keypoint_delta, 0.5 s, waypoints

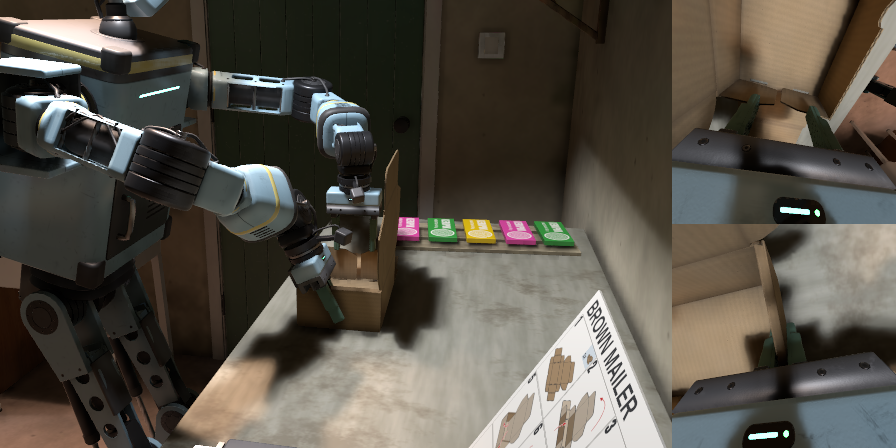R 2 525 1128, 44 89 -10, -18 -2 -98, 9. L 39 471 1357, 1 100 1, -98 1 18, 65. Base. Camera 556, 0 30 95, 100 0 0

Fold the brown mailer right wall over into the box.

R502526497496502490498500499 L499516501498501503507498501 B500500500
